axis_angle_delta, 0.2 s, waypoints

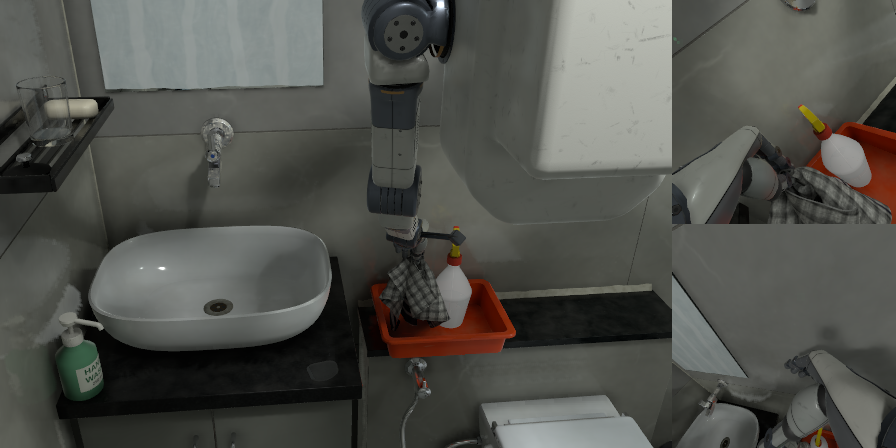R 443 -40 1417, -2 75 -66, 100 -3 -6, 96, tips 15 -12 123, 21 106 124, 4 106 125, -13 107 122, -28 104 102. L 464 43 813, 32 -10 -94, -89 30 -33, 0, tips 15 -38 125, 22 -50 126, 5 -50 126, -12 -47 122, -28 -49 109. Camera -772 342 1544, 88 -8 -46, -10 -100 0

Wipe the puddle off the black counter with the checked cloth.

right position: 0.0 0.0 0.0
left position: 0.0 0.0 0.0; rotation: 0.75 -0.33 -0.57 0.1; thumb: 0.4 -3.4 -1.6; index: -0.3 1.9 -0.9; middle: 0.0 1.0 -0.5; ring: 0.0 0.0 0.0; little: 0.0 0.0 0.0
